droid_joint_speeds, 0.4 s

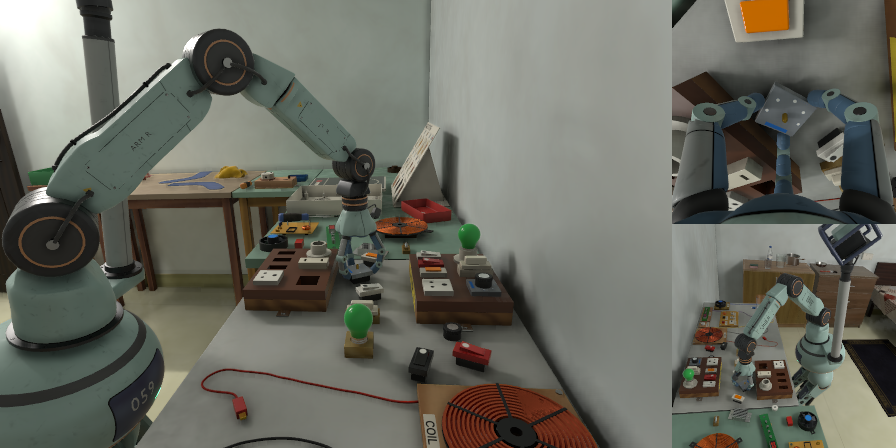R joints -38 37 89 -6 47 103, 423 344 32, 0 0 -100, 49 -87 0, 58, tips 0 -33 147, 34 19 147, -34 19 147. Torso joints 280. Base. Camera 498 -531 416, -13 95 -29, 99 12 -5

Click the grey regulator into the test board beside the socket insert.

[0.00, -0.03, -0.01, 0.00, 0.04, 0.00, 0.71, 0.000, 0.020, -0.005, -0.025, -0.011, -0.007, 0.022, -0.012, -0.007, 0.000, 0.000, 0.000, 0.000]
